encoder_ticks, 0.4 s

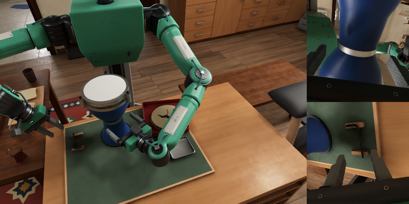R joints 84 73 -91 115 -71 66 31, 492 -275 114, -1 49 -87, 9 -87 -49, 44. L joints 69 14 -85 58 -20 102 -100, 535 -15 128, -84 -54 1, 54 -84 0, 108. Torso joints 563. Base. Camera 1113 7 753, -72 14 -68, 23 97 -4
2998,2874,1017,3362,1243,2795,2406,44,2832,2209,1083,2712,1819,3213,905,108,563,0,0,2048

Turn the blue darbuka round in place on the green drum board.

2998,2874,1017,3361,1242,2795,2406,44,2813,2227,1069,2837,1814,3105,919,108,564,0,0,2048
